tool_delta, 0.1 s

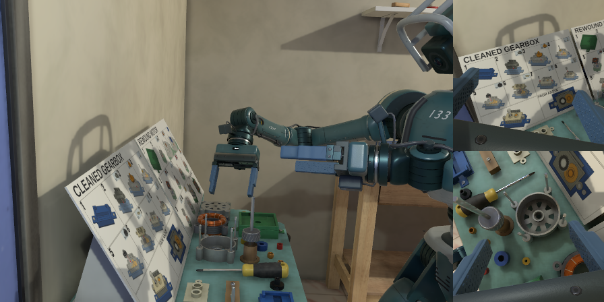R 25 307 1023, -14 80 -59, -95 6 30, 90. L 128 155 716, -93 7 37, 37 38 85, 110. Base. Camera 453, 1 20 98, 100 -4 0

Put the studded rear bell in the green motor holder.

R514502500488489529502 L500500500
